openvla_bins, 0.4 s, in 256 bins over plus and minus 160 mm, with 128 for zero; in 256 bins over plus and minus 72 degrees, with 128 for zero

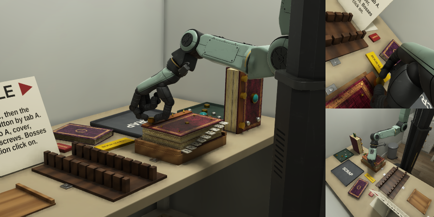R -34 37 1589, -1 97 25, -97 -7 24, 6, tips 22 38 128, 24 73 130, 8 53 78, -13 50 69. Base. Camera 535, 1 -97 -26

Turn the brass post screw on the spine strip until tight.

129 128 127 127 167 139 0 128 128 128 128 128 128 128 128 127 128 128 127 128 128 128
